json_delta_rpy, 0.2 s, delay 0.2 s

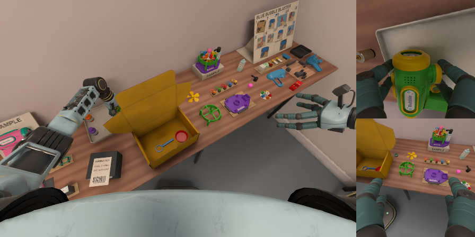R 386 -384 307, 59 49 -64, 64 -77 0, 112, tips 19 -66 131, 19 66 131, -19 66 131, -19 -66 131. L 557 303 46, 8 -21 -97, -36 91 -22, 70, tips 19 45 131, 19 -40 131, -19 -49 131, -19 44 131. Base. Head 0 60. Camera 120 -1 711, 50 0 -87, 0 -100 0

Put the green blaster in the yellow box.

{"left": {"position": {"x": 0.2, "y": -0.4, "z": 6.3}, "grip": 0.49}}
